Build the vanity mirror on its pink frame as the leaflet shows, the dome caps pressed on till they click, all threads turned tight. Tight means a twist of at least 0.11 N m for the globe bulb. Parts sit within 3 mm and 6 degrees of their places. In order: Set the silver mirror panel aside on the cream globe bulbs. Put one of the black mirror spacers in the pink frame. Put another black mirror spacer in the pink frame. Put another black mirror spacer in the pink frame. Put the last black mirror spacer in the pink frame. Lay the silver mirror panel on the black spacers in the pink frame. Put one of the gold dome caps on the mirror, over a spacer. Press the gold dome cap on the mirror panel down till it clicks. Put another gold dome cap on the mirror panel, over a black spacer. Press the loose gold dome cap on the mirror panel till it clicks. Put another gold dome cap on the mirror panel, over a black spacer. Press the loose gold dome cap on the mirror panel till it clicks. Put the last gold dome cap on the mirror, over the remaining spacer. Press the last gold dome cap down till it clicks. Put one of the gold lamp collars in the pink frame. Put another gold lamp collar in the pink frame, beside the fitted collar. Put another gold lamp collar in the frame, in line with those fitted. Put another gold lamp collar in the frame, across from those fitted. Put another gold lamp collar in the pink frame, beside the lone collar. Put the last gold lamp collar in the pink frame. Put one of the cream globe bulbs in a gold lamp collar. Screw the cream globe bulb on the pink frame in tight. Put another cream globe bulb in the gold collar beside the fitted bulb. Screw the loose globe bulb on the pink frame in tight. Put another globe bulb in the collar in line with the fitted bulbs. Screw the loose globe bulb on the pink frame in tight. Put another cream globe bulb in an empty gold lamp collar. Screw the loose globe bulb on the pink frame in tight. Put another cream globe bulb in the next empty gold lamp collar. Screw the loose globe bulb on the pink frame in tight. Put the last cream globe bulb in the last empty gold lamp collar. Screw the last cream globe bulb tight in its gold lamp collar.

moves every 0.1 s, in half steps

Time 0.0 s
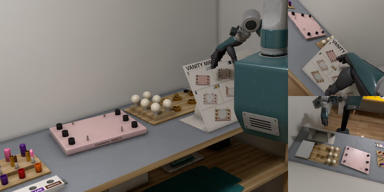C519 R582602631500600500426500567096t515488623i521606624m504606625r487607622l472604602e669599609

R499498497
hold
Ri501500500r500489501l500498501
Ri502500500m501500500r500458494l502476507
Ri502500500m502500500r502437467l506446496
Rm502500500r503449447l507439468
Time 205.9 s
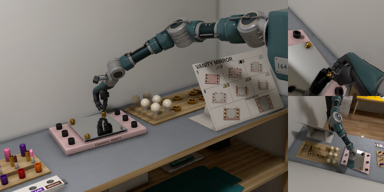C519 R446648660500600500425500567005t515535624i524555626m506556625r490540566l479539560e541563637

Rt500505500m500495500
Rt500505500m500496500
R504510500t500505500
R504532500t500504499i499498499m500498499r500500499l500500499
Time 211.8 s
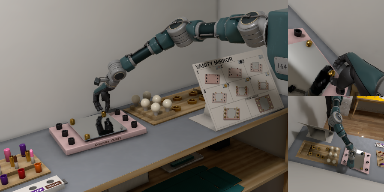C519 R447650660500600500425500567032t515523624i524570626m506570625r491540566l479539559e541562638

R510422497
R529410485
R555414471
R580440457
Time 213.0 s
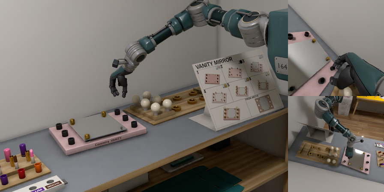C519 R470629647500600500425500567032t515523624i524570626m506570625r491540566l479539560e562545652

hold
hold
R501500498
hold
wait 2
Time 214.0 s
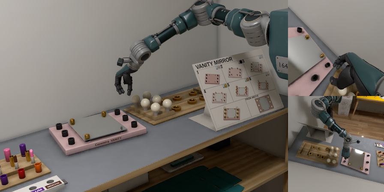C519 R478629659501600500428501570032t515523624i524570626m506570625r491540566l479539560e569545657

B448493451
B444493446
B445493447
B451495453
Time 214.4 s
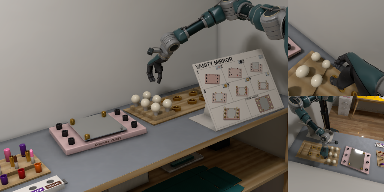C519 R515629697500600499440501580032t515523624i524570626m506570625r491540566l479539560e602545680

B461496463
B475497475
B490498489
hold
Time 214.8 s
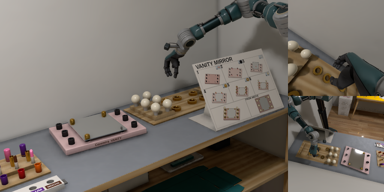C519 R531629710500600499445500583032t515523624i524570626m506570625r491540566l479539560e621545690

hold
hold
hold
hold
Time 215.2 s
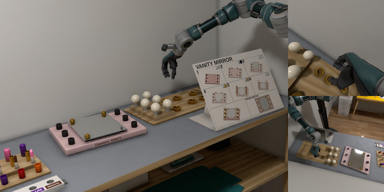C519 R529629708501600500444501583032t515523624i524570626m506570625r491540566l479539560e620545690

hold
hold
hold
R513498507
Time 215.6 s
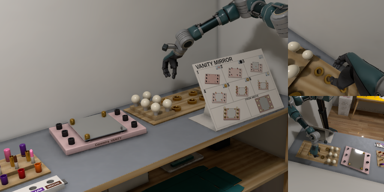C519 R530629709500600500445501583032t515523624i524570626m506570625r491540566l479539560e620545690

R528498519500502500500
R547498533
R562498542500502500500
R579498558500504500500
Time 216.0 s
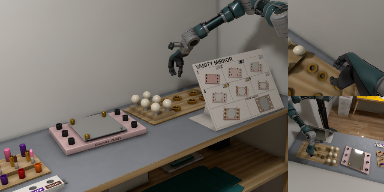C519 R539629717501600500446501584032t515523624i524570626m506570625r491540566l479539560e626542690

R592498567
R601498576500504500500
R607498579500506500500e557476496
R609502581
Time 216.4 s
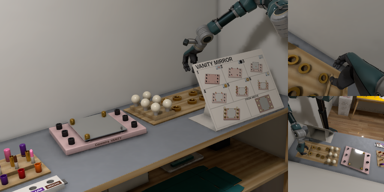C519 R560629732501600499449501586032t515523624i524570626m506570625r491540566l479539560e638535690

R609506581500504502500
R609516581500504500500
R605528579500506500500
R592548567
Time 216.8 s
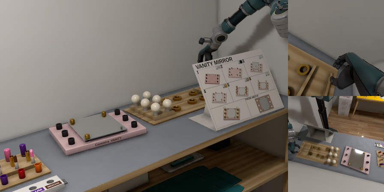C519 R579633747500600499451501587032t515523624i524570626m506570625r491540566l479539560e645532689

R575564556502504500500
R549574535
R526572517
R508560503
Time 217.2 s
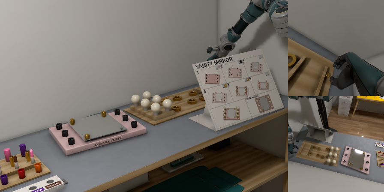C519 R591648757500600499453501588032t515523624i524570626m506570625r491540566l479539560e642540690

R502542496
R499522494
hold
hold
hold
